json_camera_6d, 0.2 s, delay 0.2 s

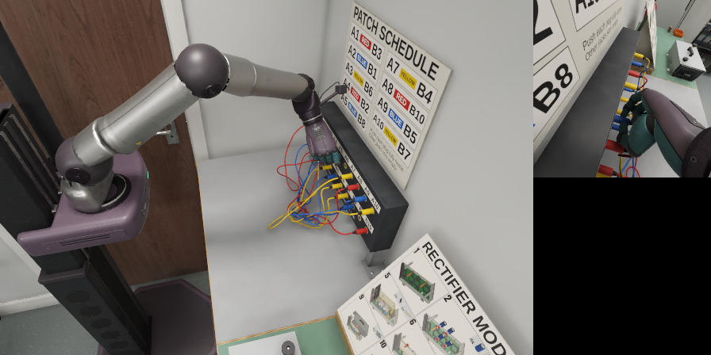R 203 -56 985, 39 51 76, 15 78 -60, 1, tips 13 36 106, 19 58 109, 7 45 63, -10 43 56, -22 42 51. Base. Camera 836, -1 -73 -69
{"arm": {"position": [0.203, -0.056, 0.985], "rotation": [0.908, -0.351, -0.228, 0.151, 0.783, -0.604], "gripper": 0.001, "thumb": [0.013, 0.036, 0.106], "index": [0.019, 0.058, 0.109], "middle": [0.007, 0.045, 0.063], "ring": [-0.010, 0.043, 0.056], "little": [-0.022, 0.042, 0.051]}, "base": [0.000, 0.000, 0.000]}

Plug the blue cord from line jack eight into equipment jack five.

{"arm": {"position": [0.187, -0.072, 0.962], "rotation": [0.906, -0.368, -0.208, 0.176, 0.776, -0.606], "gripper": 0.010, "thumb": [0.016, 0.029, 0.106], "index": [0.018, 0.064, 0.108], "middle": [0.007, 0.044, 0.068], "ring": [-0.010, 0.040, 0.060], "little": [-0.021, 0.041, 0.054]}, "base": [0.000, 0.000, 0.000]}
